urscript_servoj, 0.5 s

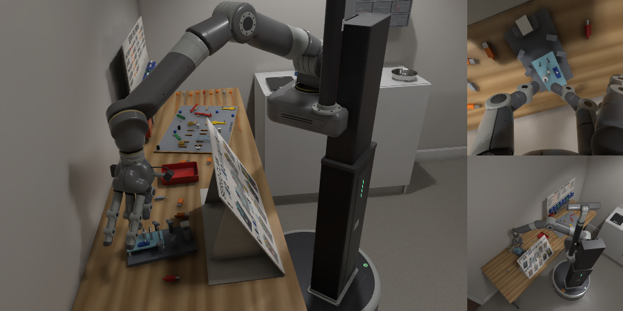R joints -75 58 3 63 -19 65 -52, 211 707 958, -2 6 -100, -37 93 7, 21, tips 0 -23 176, 30 120 161, 0 21 178, -30 120 161. Torso joints 850. Base. Camera -486 1220 1611, 52 -70 -50, -81 -58 -4
servoj([-1.3171, 1.0207, 0.0556, 1.0952, -0.3232, 1.1367, -0.9079])
rq_move(220)
set_thumb([0.000, -0.023, 0.176])
set_index([0.030, 0.120, 0.161])
set_middle([0.000, 0.021, 0.178])
set_ring([-0.030, 0.120, 0.161])
set_torso([0.850])
set_base([0.000, 0.000, 0.0000])

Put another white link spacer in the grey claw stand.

servoj([-1.2114, 0.7994, 0.0294, 1.4952, -0.2209, 0.9218, -0.8445])
rq_move(216)
set_thumb([0.000, -0.025, 0.176])
set_index([0.030, 0.125, 0.156])
set_middle([0.000, 0.022, 0.178])
set_ring([-0.030, 0.125, 0.157])
